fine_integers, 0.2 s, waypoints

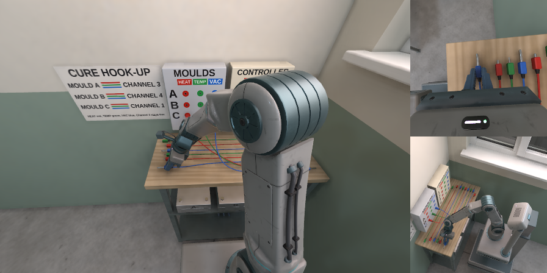R 426 280 18, -1 50 -87, 100 -1 -1, 13. Base. Camera 8 145 539, 76 -4 -65, -6 -100 0
42617,28007,1764,-19347,-19192,-5028,1297,0,0,0

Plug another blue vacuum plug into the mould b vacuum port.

42613,27993,1755,-19347,-19190,-5027,37,0,0,0
